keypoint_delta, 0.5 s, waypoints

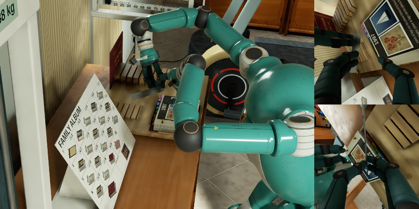R 48 969 1686, 31 83 -46, -53 56 64, 0, tips 0 -6 144, 12 7 146, -12 7 146. L 78 950 1608, -37 78 51, 56 62 -55, 46, tips 0 36 146, 12 -26 147, -12 -28 147. Base. Camera 1104, 3 53 85, 100 -5 0

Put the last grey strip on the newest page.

R510500505500482475506485476t500519489i500482491m500483492 L465508487476468541514474525t500490499i500503499m500505499
